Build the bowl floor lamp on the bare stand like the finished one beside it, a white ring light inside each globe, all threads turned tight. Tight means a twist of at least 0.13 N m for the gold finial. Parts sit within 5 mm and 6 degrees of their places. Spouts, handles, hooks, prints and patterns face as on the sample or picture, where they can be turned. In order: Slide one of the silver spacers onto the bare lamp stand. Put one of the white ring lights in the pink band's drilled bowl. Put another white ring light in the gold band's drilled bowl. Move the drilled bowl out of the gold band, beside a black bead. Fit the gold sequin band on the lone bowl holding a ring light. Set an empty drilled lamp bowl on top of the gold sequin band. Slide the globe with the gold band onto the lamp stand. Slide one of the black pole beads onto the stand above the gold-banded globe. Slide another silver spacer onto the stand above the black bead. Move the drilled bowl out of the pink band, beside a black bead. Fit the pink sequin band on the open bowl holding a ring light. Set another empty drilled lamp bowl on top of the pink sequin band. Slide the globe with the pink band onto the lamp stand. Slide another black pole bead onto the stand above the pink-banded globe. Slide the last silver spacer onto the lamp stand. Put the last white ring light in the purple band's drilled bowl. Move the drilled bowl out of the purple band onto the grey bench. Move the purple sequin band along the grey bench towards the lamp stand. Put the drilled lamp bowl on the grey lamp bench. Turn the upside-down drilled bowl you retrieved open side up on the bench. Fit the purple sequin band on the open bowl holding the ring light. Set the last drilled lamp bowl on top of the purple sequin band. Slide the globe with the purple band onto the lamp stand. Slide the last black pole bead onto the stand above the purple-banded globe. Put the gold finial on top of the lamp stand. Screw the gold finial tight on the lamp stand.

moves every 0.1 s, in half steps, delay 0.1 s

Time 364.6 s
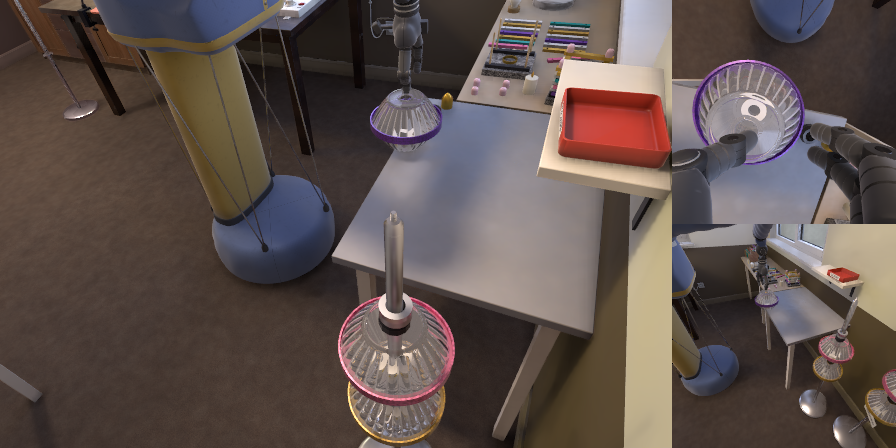C546 R532645525506599512527487595061t500457676i515540678m485540678e469517434

R499480501t500484500i500517500m500518500
R494474500504504499500t500476500i500525500m500525500
R490474498509508498500t500476500i500527500m500527500
R481472490513512497500t500475500i500524500m500528499
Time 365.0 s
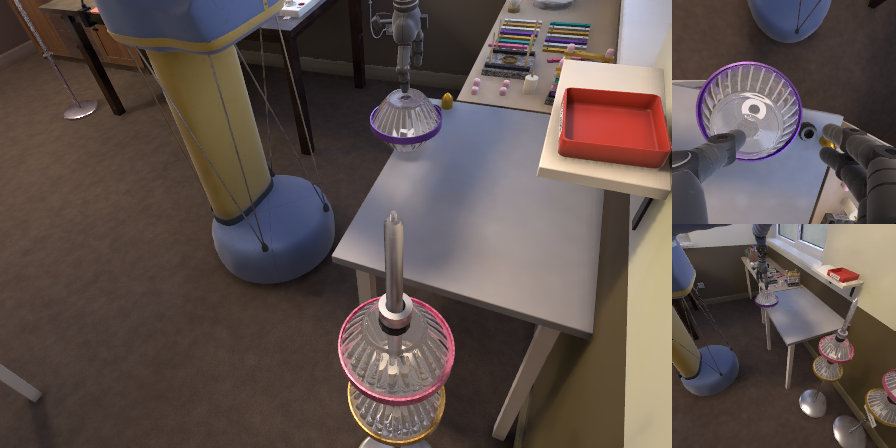C546 R532641524507599514529485595098t500439677i515559678m485560679e467515433

R473470484517516495500t500476501i500523501m500521501
R465478478520520493500
R458488476523524490500i500512499m500510499e391536422
R458498476525524489500t500493498m500506499
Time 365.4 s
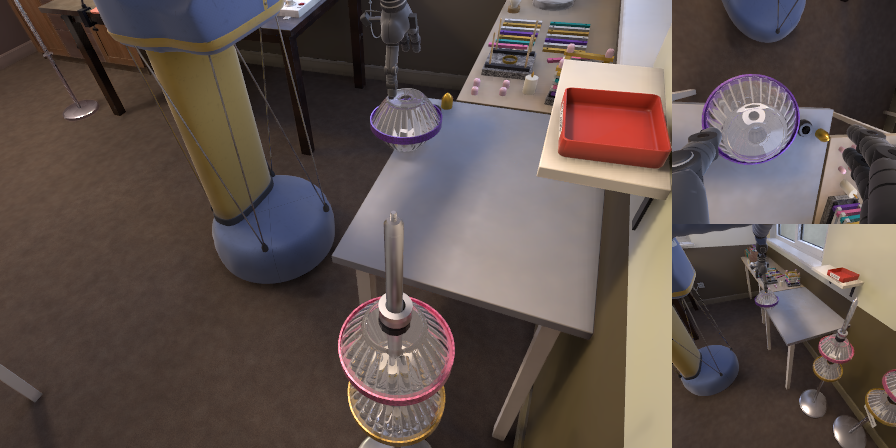C546 R526636520514596525540472587152t500412678i515586679m485585679e452518421

R459502478525524486500t500496499
R459510480524524484500
R460510482524526484500
R461514483524526484500t500501500
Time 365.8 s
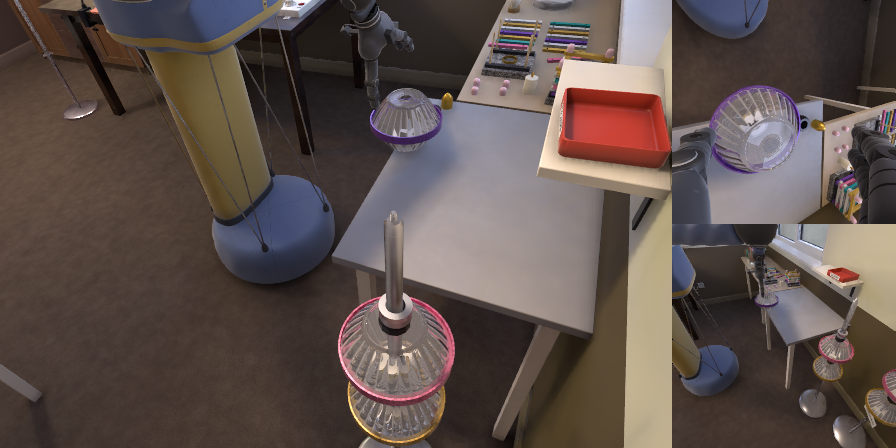C546 R518637516529588537550453573152t500407677i515590678m485591678e428529407

R463518485522526483500
R464518486520524480500
R464520489520524480500e374566478
R465522491518526478500e380564488
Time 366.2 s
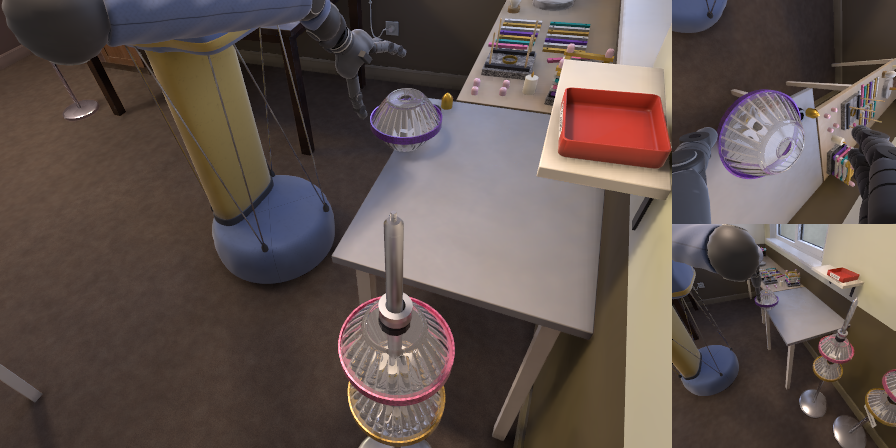C546 R510640512547577543555436554152t500408677i515590678m485591678e403543399

R466524492518526478500
R466526495517526477500
R468526497516526475500
R472528498513524475500e416560510
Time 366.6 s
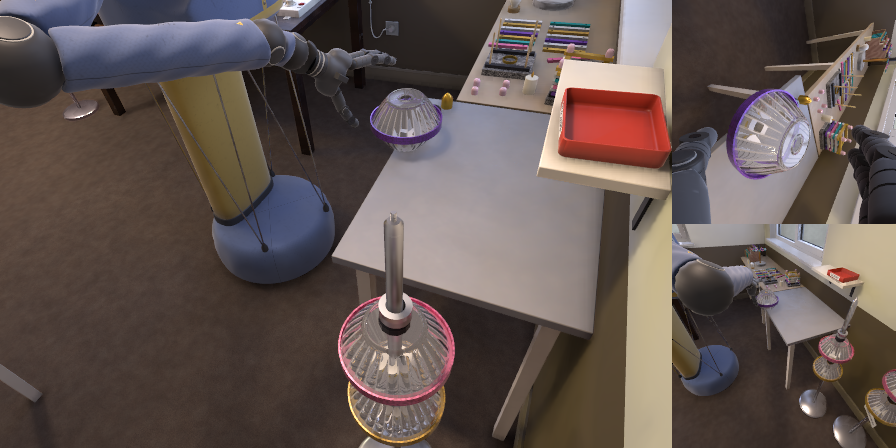C546 R504645510566563541553423534152t500408677i515590678m485591678e380557397

R474528501511522477500
R479528503510522478500
R480530504510522478500
R481530509509522476500
